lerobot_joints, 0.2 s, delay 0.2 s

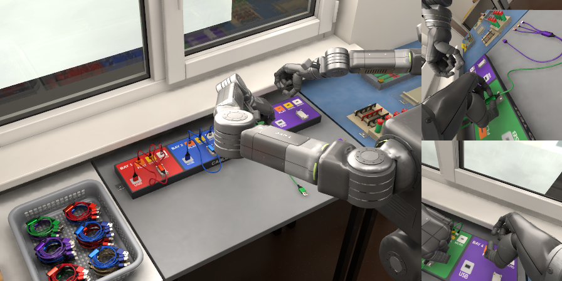R joints 77 29 -84 84 42 -45 76, 638 -37 107, 13 40 -91, 99 0 14, 5, tips 18 32 107, 18 62 108, 7 43 75, -10 40 66, -22 39 60. L joints 85 25 -100 60 125 -53 -75, 582 83 44, 8 -1 -100, 4 100 -1, 2, tips 18 -34 107, 18 -58 108, 7 -45 63, -10 -43 56, -22 -42 51. Torso joints 244. Base. Camera -456 890 1160, 64 -39 -67, -52 -86 0
{"right_j1.pos": 76.8, "right_j2.pos": 28.8, "right_j3.pos": -83.5, "right_j4.pos": 83.6, "right_j5.pos": 41.6, "right_j6.pos": -44.6, "right_j7.pos": 76.1, "right_grip.pos": 6, "right_thumb_x.pos": 17.7, "right_thumb_y.pos": 32.3, "right_thumb_z.pos": 106.5, "right_index_x.pos": 18.2, "right_index_y.pos": 61.9, "right_index_z.pos": 108.1, "right_middle_x.pos": 6.6, "right_middle_y.pos": 43.2, "right_middle_z.pos": 74.6, "right_ring_x.pos": -10.0, "right_ring_y.pos": 40.1, "right_ring_z.pos": 65.8, "right_little_x.pos": -21.6, "right_little_y.pos": 39.2, "right_little_z.pos": 59.8, "left_j1.pos": 85.1, "left_j2.pos": 25.0, "left_j3.pos": -99.6, "left_j4.pos": 60.1, "left_j5.pos": 125.0, "left_j6.pos": -52.8, "left_j7.pos": -74.6, "left_grip.pos": 3, "left_thumb_x.pos": 17.8, "left_thumb_y.pos": -33.7, "left_thumb_z.pos": 106.9, "left_index_x.pos": 18.3, "left_index_y.pos": -57.5, "left_index_z.pos": 108.0, "left_middle_x.pos": 6.6, "left_middle_y.pos": -44.7, "left_middle_z.pos": 63.1, "left_ring_x.pos": -10.2, "left_ring_y.pos": -42.9, "left_ring_z.pos": 56.0, "left_little_x.pos": -22.0, "left_little_y.pos": -42.0, "left_little_z.pos": 51.1, "t1.pos": 243.9, "forward.pos": 0.0, "left.pos": 0.0, "turn_left.pos": 0.0}

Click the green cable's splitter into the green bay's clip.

{"right_j1.pos": 76.8, "right_j2.pos": 28.8, "right_j3.pos": -83.5, "right_j4.pos": 83.5, "right_j5.pos": 41.6, "right_j6.pos": -44.5, "right_j7.pos": 76.1, "right_grip.pos": 5, "right_thumb_x.pos": 17.6, "right_thumb_y.pos": 32.2, "right_thumb_z.pos": 106.6, "right_index_x.pos": 18.2, "right_index_y.pos": 62.0, "right_index_z.pos": 108.2, "right_middle_x.pos": 6.6, "right_middle_y.pos": 43.2, "right_middle_z.pos": 74.7, "right_ring_x.pos": -10.0, "right_ring_y.pos": 40.1, "right_ring_z.pos": 65.9, "right_little_x.pos": -21.4, "right_little_y.pos": 39.2, "right_little_z.pos": 59.9, "left_j1.pos": 84.5, "left_j2.pos": 22.8, "left_j3.pos": -99.0, "left_j4.pos": 55.1, "left_j5.pos": 126.7, "left_j6.pos": -56.9, "left_j7.pos": -74.4, "left_grip.pos": 0, "left_thumb_x.pos": 18.6, "left_thumb_y.pos": -41.3, "left_thumb_z.pos": 103.0, "left_index_x.pos": 19.7, "left_index_y.pos": -49.6, "left_index_z.pos": 103.2, "left_middle_x.pos": 6.6, "left_middle_y.pos": -44.2, "left_middle_z.pos": 63.6, "left_ring_x.pos": -10.6, "left_ring_y.pos": -42.4, "left_ring_z.pos": 55.8, "left_little_x.pos": -21.6, "left_little_y.pos": -42.0, "left_little_z.pos": 51.0, "t1.pos": 243.9, "forward.pos": 0.0, "left.pos": 0.0, "turn_left.pos": 0.0}
